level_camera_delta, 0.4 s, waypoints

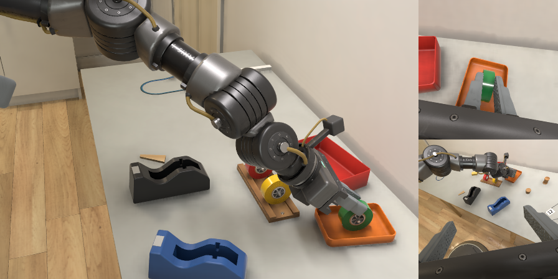R -195 150 329, 46 62 64, 81 0 -58, 110. L 249 530 628, 77 63 10, 13 -1 -99, 18. Camera 1390, 0 54 84, 100 -1 0

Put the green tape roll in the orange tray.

R501500500 L500503501500500501522
